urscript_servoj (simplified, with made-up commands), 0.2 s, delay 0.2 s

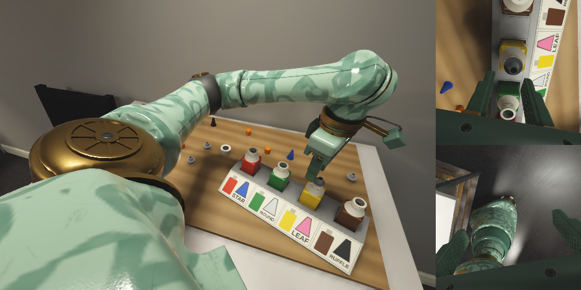R joints 144 70 -114 123 -108 122 -158, 366 -319 267, 0 1 -100, -22 -98 -1, 110. L joints 77 51 -59 114 136 -139 38, 447 249 146, 0 1 -100, -96 -28 -1, 35. Torso joints 314. Base. Head 63 42. Camera 113 74 497, 33 66 -67, 89 -45 0
right: servoj([2.5148, 1.2223, -1.9820, 2.1485, -1.8914, 2.1320, -2.7512])
right: rq_move(0)
left: servoj([1.3425, 0.8870, -1.0358, 1.9900, 2.3685, -2.4177, 0.6599])
left: rq_move(173)
set_torso([0.314])
set_base([0.000, 0.000, 0.0000])
set_head([1.1044, 0.7320])

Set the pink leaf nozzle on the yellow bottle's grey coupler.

left: servoj([1.1538, 1.0421, -0.8044, 1.9632, 2.3850, -2.4350, 0.0860])
